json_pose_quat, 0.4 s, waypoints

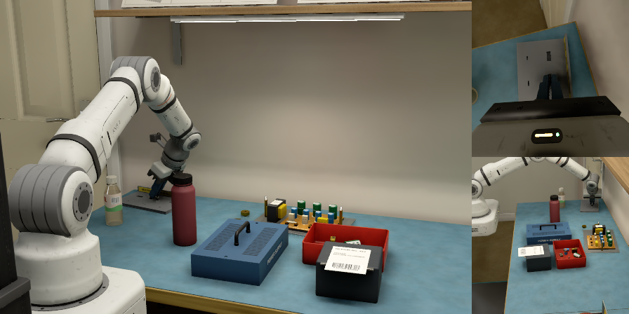R 763 211 29, 10 54 -84, 99 -17 0, 4. Base. Camera -681 -627 546, 90 36 -24, 37 -93 -2
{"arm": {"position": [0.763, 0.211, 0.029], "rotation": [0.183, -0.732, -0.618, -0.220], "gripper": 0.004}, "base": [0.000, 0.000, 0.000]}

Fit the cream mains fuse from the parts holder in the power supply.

{"arm": {"position": [0.761, 0.200, 0.076], "rotation": [0.168, -0.712, -0.646, -0.217], "gripper": 0.000}}
